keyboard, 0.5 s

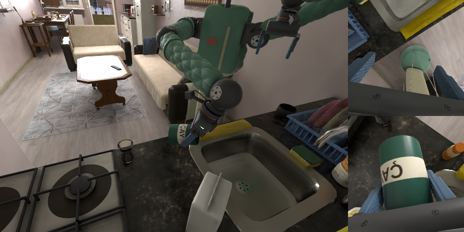R 72 400 443, -41 90 14, 31 0 95, 72. L 438 169 741, 0 100 0, -92 0 40, 110. Camera 1486, 3 58 81, 100 -5 0

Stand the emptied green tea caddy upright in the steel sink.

R> d113 f15 s12 k7 e8 l17 x10
